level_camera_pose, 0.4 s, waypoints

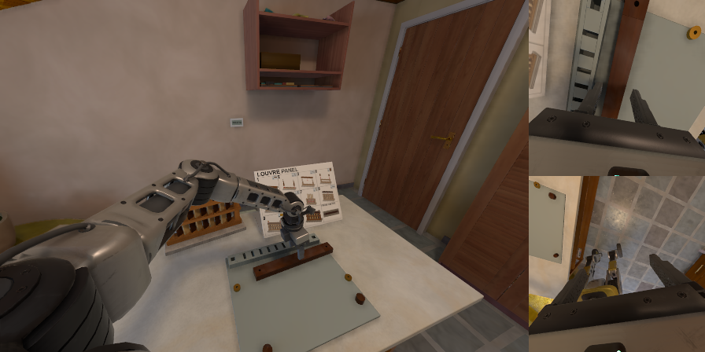R 347 173 -13, 0 100 0, 78 0 -63, 110. L 116 513 469, 16 98 7, 37 0 -93, 51. Base. Head 39 25. Camera 584, 0 42 91, 100 0 0
R587543247500600500578500437110 L529628367516598507537500407051 B500500500 E500500

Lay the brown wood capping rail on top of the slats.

L529639367
